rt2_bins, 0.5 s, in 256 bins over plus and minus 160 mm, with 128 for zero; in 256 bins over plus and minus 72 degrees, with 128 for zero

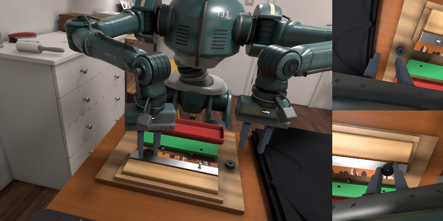R 516 -70 59, 0 1 -100, 35 -94 -1, 25. L 458 176 91, 0 0 -100, 0 -100 0, 35. Base. Camera 936 33 400, -88 -14 -46, -20 98 8

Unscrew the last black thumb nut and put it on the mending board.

0 128 128 128 128 127 228 204 128 128 128 128 128 128 175 128 128 128
